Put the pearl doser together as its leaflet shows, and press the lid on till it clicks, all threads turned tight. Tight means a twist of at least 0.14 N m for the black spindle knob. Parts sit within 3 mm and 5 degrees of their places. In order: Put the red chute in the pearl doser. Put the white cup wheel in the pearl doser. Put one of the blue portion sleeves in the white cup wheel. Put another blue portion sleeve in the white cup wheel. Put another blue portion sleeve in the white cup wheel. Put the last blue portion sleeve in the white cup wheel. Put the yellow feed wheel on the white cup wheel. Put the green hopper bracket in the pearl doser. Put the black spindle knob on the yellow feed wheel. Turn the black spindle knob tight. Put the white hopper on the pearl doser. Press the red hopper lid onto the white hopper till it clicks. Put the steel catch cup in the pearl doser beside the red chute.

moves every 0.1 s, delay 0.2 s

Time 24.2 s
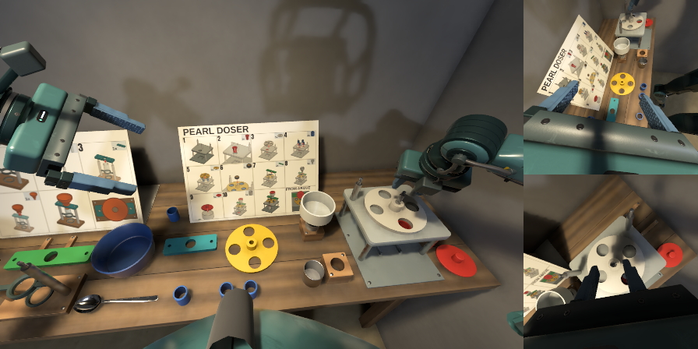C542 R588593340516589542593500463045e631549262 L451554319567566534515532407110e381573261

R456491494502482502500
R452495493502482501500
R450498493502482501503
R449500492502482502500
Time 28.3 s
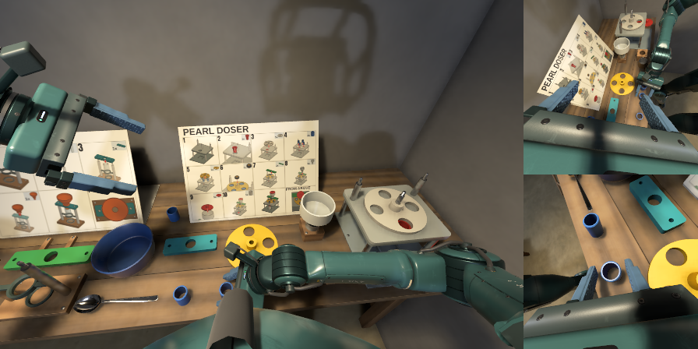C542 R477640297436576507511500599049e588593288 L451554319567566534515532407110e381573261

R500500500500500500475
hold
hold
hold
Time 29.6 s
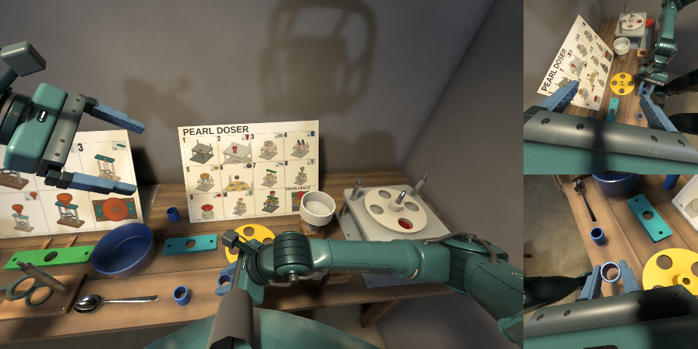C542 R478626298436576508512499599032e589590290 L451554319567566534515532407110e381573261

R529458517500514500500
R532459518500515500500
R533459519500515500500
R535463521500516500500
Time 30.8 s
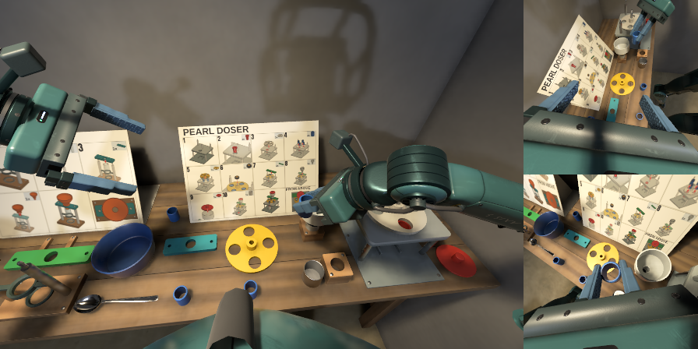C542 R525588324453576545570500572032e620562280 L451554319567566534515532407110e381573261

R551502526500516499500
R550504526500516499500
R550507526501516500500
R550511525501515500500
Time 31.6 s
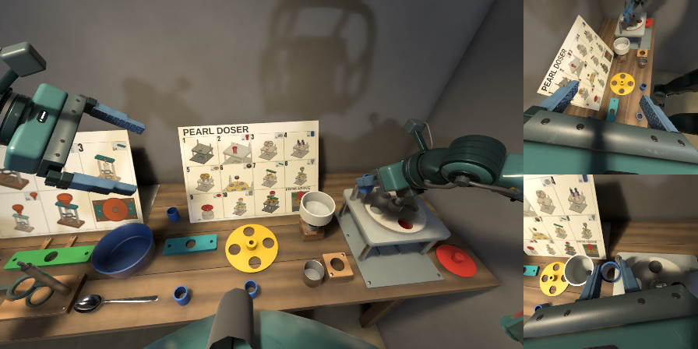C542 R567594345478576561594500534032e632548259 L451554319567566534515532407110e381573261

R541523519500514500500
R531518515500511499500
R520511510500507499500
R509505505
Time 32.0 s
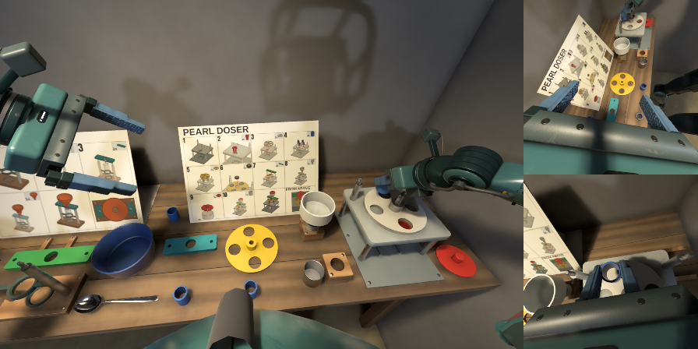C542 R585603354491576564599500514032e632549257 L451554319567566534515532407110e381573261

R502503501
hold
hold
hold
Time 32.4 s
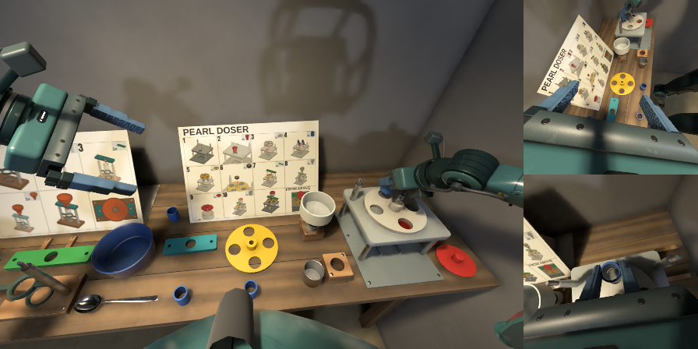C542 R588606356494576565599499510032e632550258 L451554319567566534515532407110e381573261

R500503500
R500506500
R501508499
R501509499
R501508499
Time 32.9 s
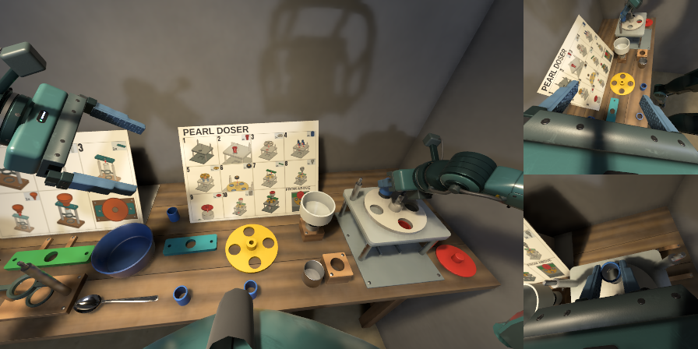C542 R588607356494576565599499510032e632550258 L451554319567566534515532407110e381573261

R500507500
R500506500
R500506500
hold
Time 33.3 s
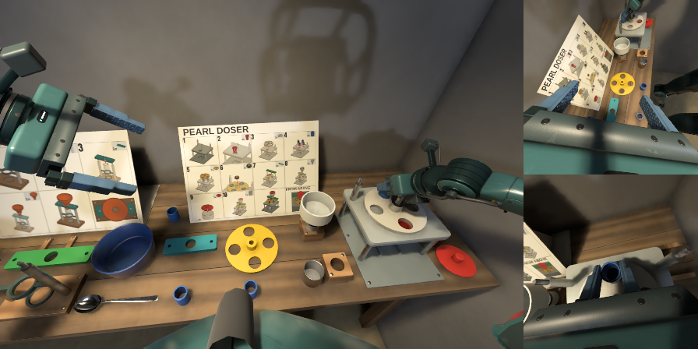C542 R588611355494576565599499510032e632551258 L451554319567566534515532407110e381573261

R500501500
hold
hold
R500500500500500500513
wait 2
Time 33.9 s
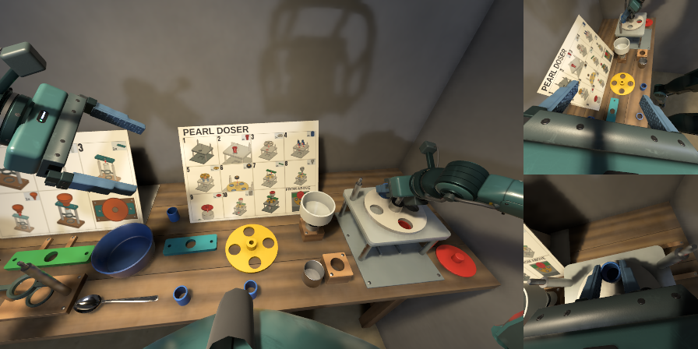C542 R588612355494576564599499510032e632552258 L451554319567566534515532407110e381573261

hold
hold
hold
R500493497
R500485493
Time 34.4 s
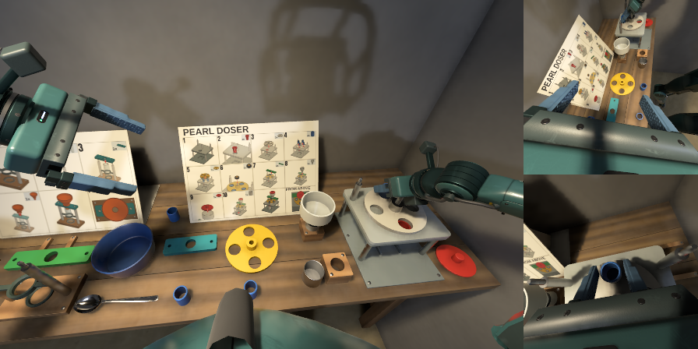C542 R588612355494576564599499510045e632552258 L451554319567566534515532407110e381573261

R495475487500498500500
R488472483500494500503
R475476480500489500500
R464483479500484500500
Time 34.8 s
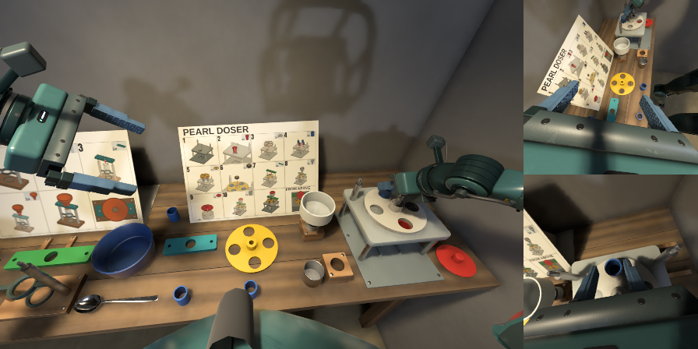C542 R587604351493576564599499512045e633548256 L451554319567566534515532407110e381573261

R458487478500482500500
R457488478500482500500
R457488477499482500500
R457489477499481500503
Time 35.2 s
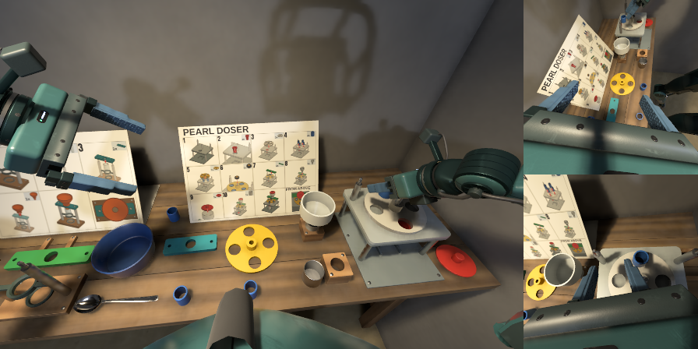C542 R572597343479576561594499534048e634544253 L451554319567566534515532407110e381573261

R457491478500481500500
R459495478500482500504
R460499478500482500500
R461503478499481500505e495512516
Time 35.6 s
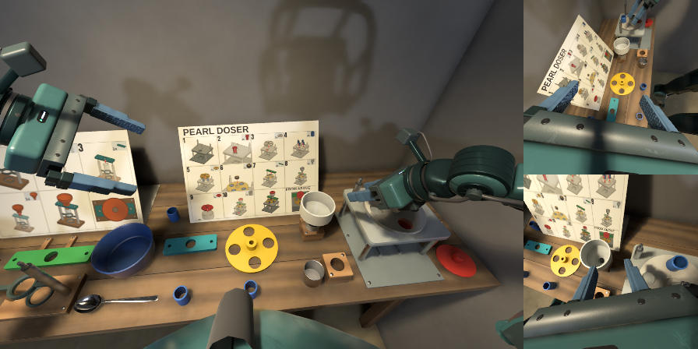C542 R554593333463576553582499558048e633546255 L451554319567566534515532407110e381573261

R461508479499481500500
R462513479500482500500
R464519478500482500500
R465521479500482501500
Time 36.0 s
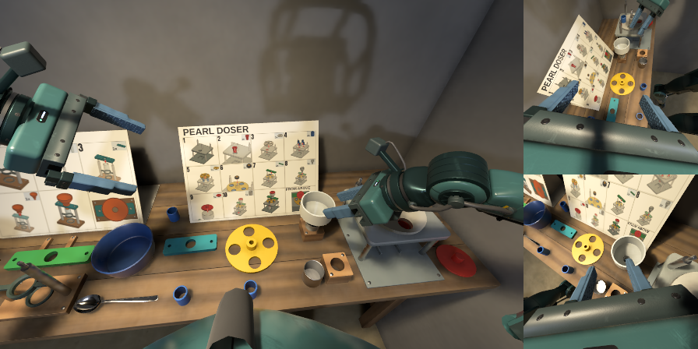C542 R538594324451577541563499578053e631552262 L451554319567566534515532407110e381573261

R466525480499482500500
R466528480499482500504
R467529480500482500500
R467529479500482500500
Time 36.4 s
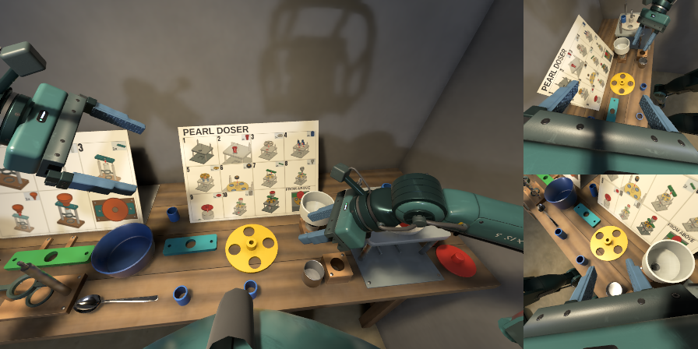C542 R523604315442577526541500591053e626562270 L451554319567566534515532407110e381573261

R467529479500482500500
R468529480500482500500
R468528480500482500500
R470527480500483500500
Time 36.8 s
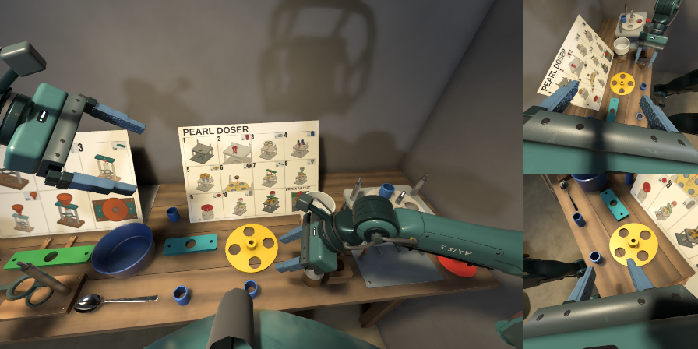C542 R509616306437577510515500599057e617573277 L451554319567566534515532407110e381573261

R476521484500486500503e480513513
R484514490500491500500
R493506496500496500500
R498502498
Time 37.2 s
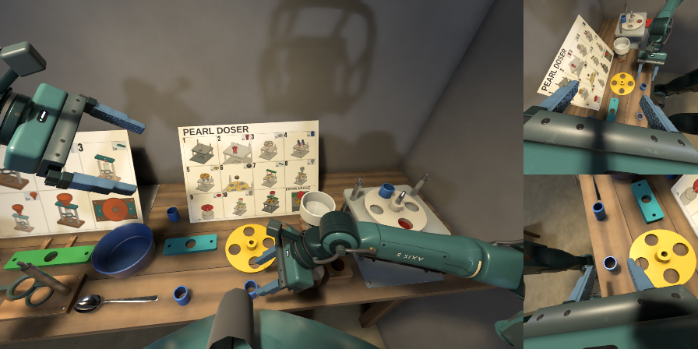C542 R498626299436577496492499600060e607582282 L451554319567566534515532407110e381573261

hold
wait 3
R498506500500500500497
R495512499500499500492
R493517498
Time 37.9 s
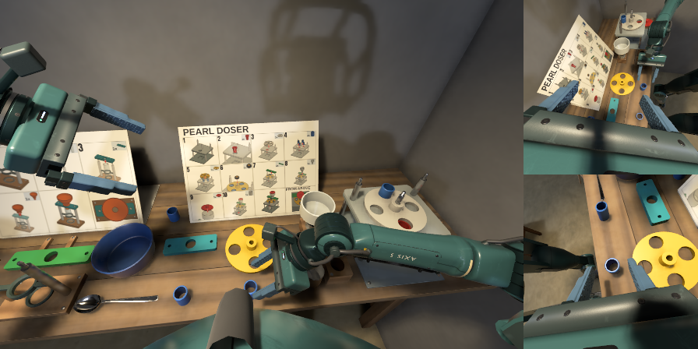C542 R497627298436577494491500600060e605583284 L451554319567566534515532407110e381573261

R491519499
R492519500
R493517499500500500495
R495514499
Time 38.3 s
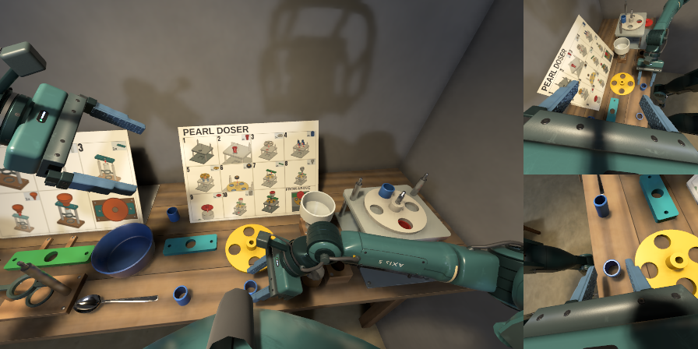C542 R493635298436577493490500599052e602586283 L451554319567566534515532407110e381573261

R496510500
R498506500
hold
hold
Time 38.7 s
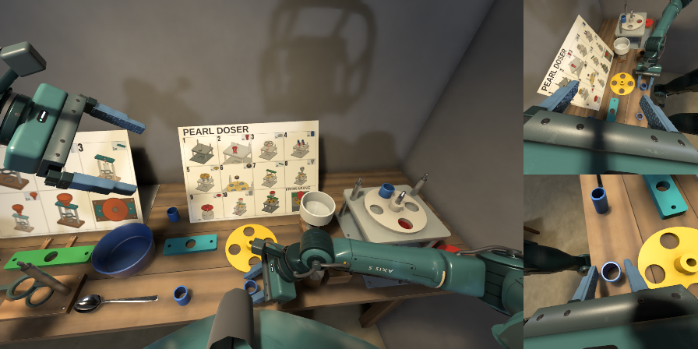C542 R491640298436577493490500599047e600589283 L451554319567566534515532407110e381573261

R500500500500500500474
hold
hold
hold
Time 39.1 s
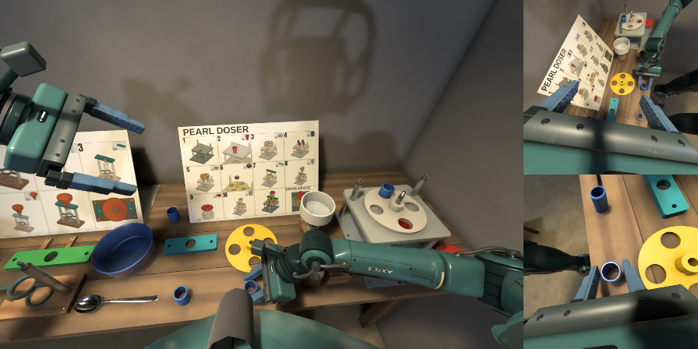C542 R491640298436577493490500599037e599590283 L451554319567566534515532407110e381573261

hold
hold
R501491501500501500500
R503481503500503500500
R511469513500509500500
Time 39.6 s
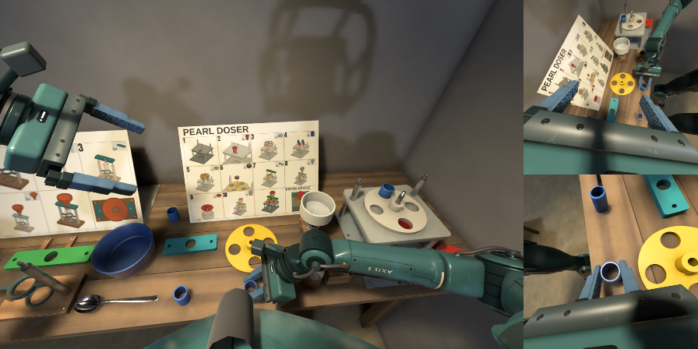C542 R491640298436577493490500599031e599590283 L451554319567566534515532407110e381573261

R520462521499514500500
R525456527500518500500
R527455528500519500500
R527455528500519500500
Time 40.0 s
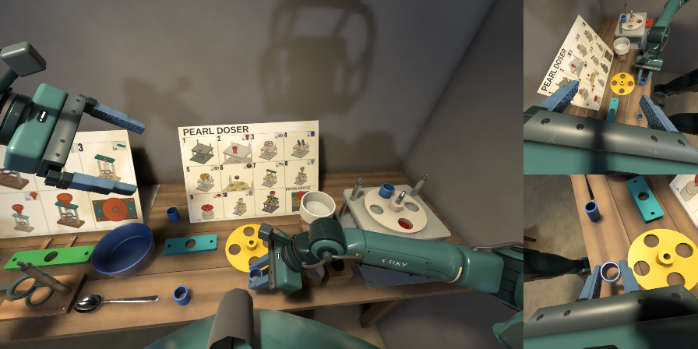C542 R497627304436577503505500600031e607583282 L451554319567566534515532407110e381573261

R527455528500519500500
R527455528500520500500
R527456528500520500500e513475501
R527456528500519500500
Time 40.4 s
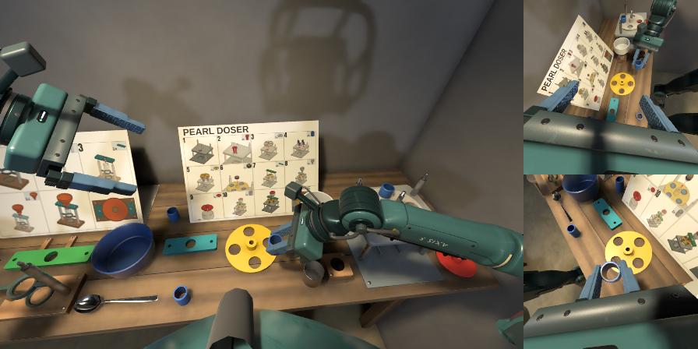C542 R509607316440577521533500594031e614574281 L451554319567566534515532407110e381573261

R527455528500519500500
R528456527500519500500
R530458526500520500500
R533462525500520500500
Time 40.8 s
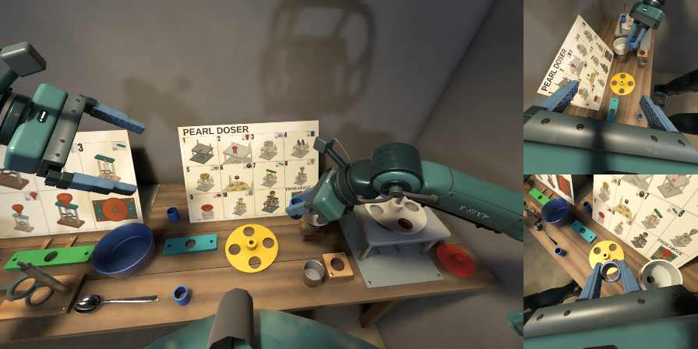C542 R519591326447577535555500583031e617566281 L451554319567566534515532407110e381573261

R536467523500519500500
R540475519500519500500
R545481516500520500500
R549488514500520500500
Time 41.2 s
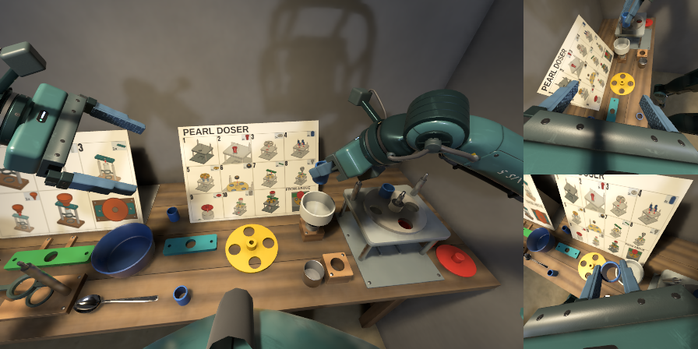C542 R533575337459577549577500564031e620558281 L451554319567566534515532407110e381573261

R553494511500519500500
R557501508500519500500
R559504506501519500500
R559506506500519499500
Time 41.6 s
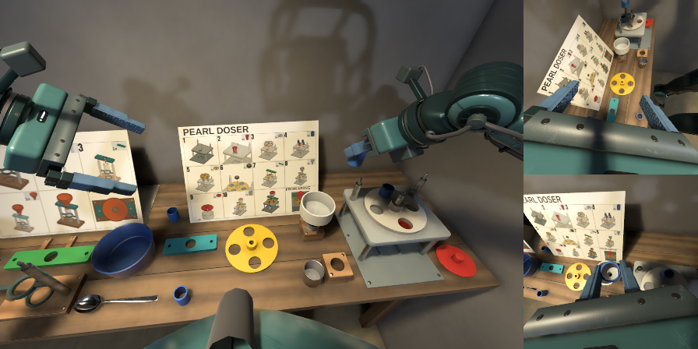C542 R553569343474577558592501540031e627552271 L451554319567566534515532407110e381573261

R556506505500519499500
R544505504500514500500
R529503502500509500500
R514501501500505500500
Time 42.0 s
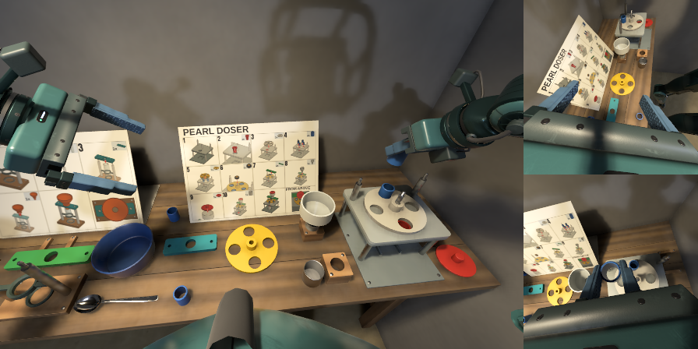C542 R577571345491577563599500513031e633544256 L451554319567566534515532407110e381573261

R504500500
hold
hold
R500500500
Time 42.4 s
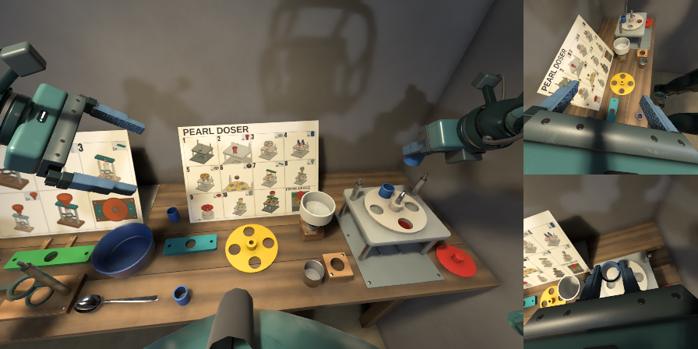C542 R585572346497577564600501505031e634540252 L451554319567566534515532407110e381573261

hold
B499502499
B497507497
B496512495
B495517493
B494521492
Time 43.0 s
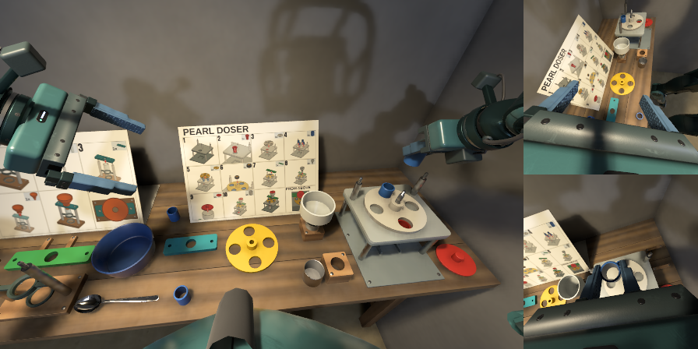C542 R585572345496577564600501505031e633540252 L451554319567566534515532407110e380573261

B493525490
B492529488
B491532487
B490535486
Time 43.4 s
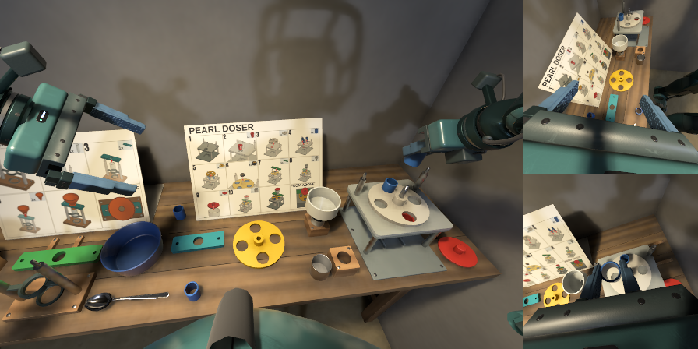C542 R585572346497577564600501505031e634540252 L451554319567566534515532407110e381573261

B489537485
B489538484
B489538484
B489538484
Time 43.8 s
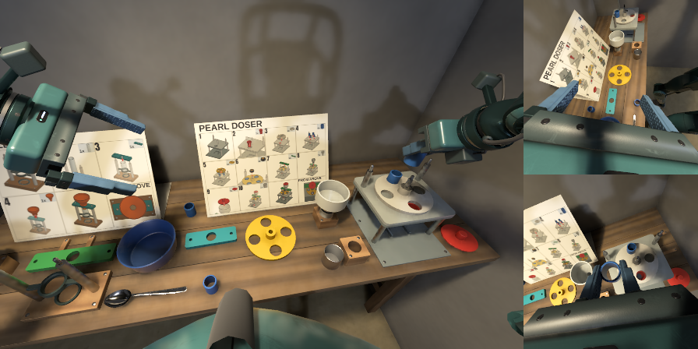C542 R585572346497577564600501505031e634540252 L451554319567566534515532407110e381573261

B489538485
B490537485
B490535486
B491532487
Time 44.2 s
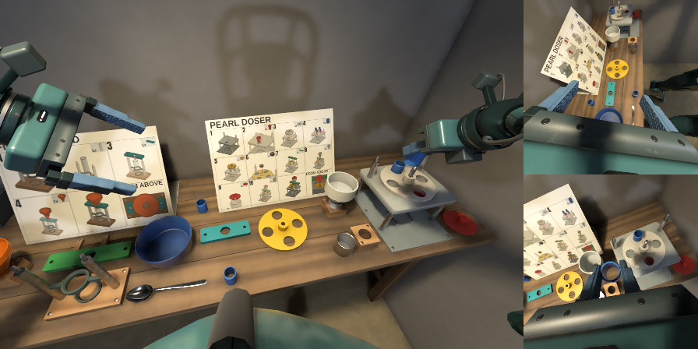C542 R585572346497577564600501505031e634540252 L451554319567566534515532407110e381573261

B491529488
B493525489
B494521491
B495517493
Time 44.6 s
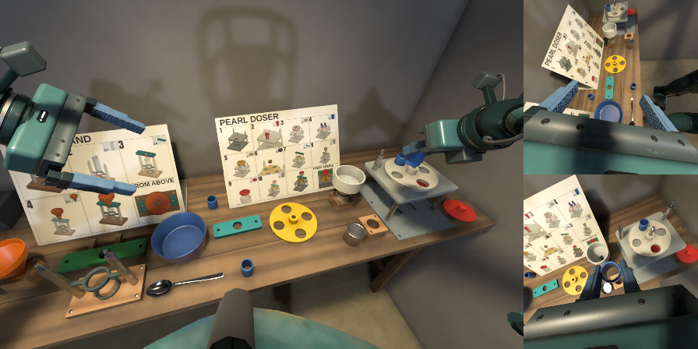C542 R585572346497577564600500505031e634540252 L451554319567566534515532407110e381573261

B496513495
B498507497
hold
hold
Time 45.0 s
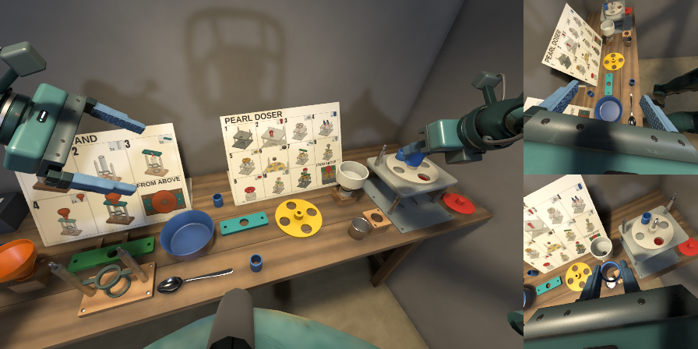C542 R585572346497577564600500505031e634540252 L451554319567566534515532407110e381573261

hold
hold
R504504505500503500500
R509511512500507500500
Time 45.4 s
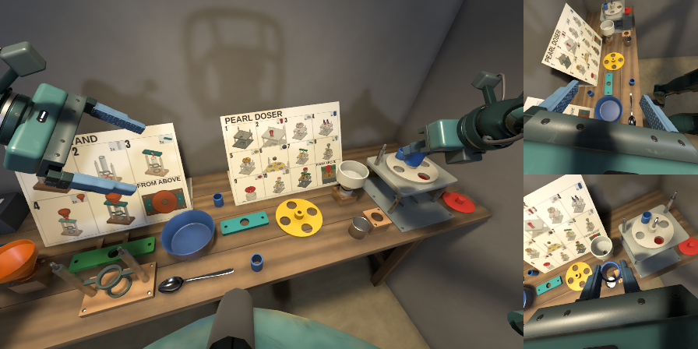C542 R585572346497577564600501505031e634540252 L451554319567566534515532407110e381573261

R516519521500513500500
R520524527500517500500
R523527531500519500500
R524527531500519500500
